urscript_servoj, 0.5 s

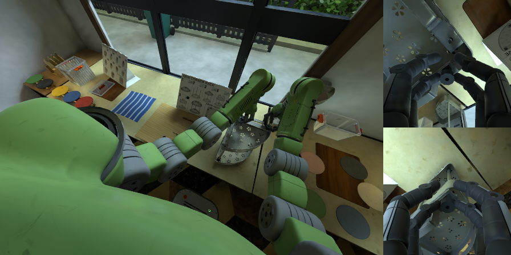R joints -1 30 35 50 115 154 -112, 629 -186 321, 0 0 -100, -66 -75 0, 19, tips 19 -17 147, 18 17 147, -18 18 146, -18 -17 147. L joints -23 35 32 45 121 147 13, 600 -27 321, 0 0 -100, 66 75 0, 19, tips 18 17 146, 18 -17 146, -18 -18 146, -18 18 147. Torso joints 833. Base. Camera 97 30 905, 47 24 -85, 45 -89 0
servoj([-0.0230, 0.5303, 0.6113, 0.8701, 2.0086, 2.6805, -1.9580]) # right
rq_move(218) # right
set_thumb([0.019, -0.017, 0.147]) # right
set_index([0.018, 0.017, 0.147]) # right
set_middle([-0.018, 0.018, 0.146]) # right
set_ring([-0.018, -0.017, 0.147]) # right
servoj([-0.4098, 0.6145, 0.5657, 0.7845, 2.1055, 2.5644, 0.2194]) # left
rq_move(217) # left
set_thumb([0.018, 0.017, 0.146]) # left
set_index([0.018, -0.017, 0.146]) # left
set_middle([-0.018, -0.018, 0.146]) # left
set_ring([-0.018, 0.018, 0.147]) # left
set_torso([0.833])
set_base([0.000, 0.000, 0.0000])

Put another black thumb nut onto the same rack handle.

servoj([-0.0237, 0.5298, 0.6078, 0.8721, 2.0107, 2.6777, -1.9549]) # right
rq_move(254) # right
set_thumb([0.019, -0.002, 0.140]) # right
set_index([0.018, -0.003, 0.138]) # right
set_middle([-0.018, -0.002, 0.138]) # right
set_ring([-0.018, 0.004, 0.138]) # right
servoj([-0.3908, 0.6431, 0.6417, 0.6093, 2.2153, 2.4241, -0.5857]) # left
rq_move(255) # left
set_thumb([0.018, 0.003, 0.141]) # left
set_index([0.018, 0.002, 0.138]) # left
set_middle([-0.018, 0.002, 0.138]) # left
set_ring([-0.018, -0.004, 0.138]) # left
set_base([0.000, 0.000, -0.0001])
